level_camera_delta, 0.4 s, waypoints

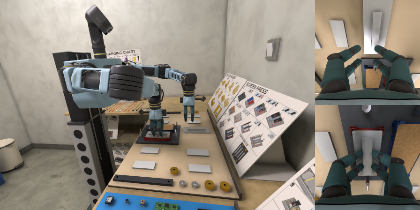R -29 359 689, 0 100 0, 19 0 98, 17, tips 19 -17 131, 19 17 131, -19 17 131, -19 -17 131. L 155 332 779, -2 100 1, -19 0 -98, 29, tips 19 23 130, 19 -22 131, -19 -22 131, -19 22 130. Base. Camera 410, -3 29 96, 100 9 0

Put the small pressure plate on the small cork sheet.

R500500500500500500485t500508498i500487496m500487496r500513495 L534524470499500498496t500499501i500500501m500500501r500500501
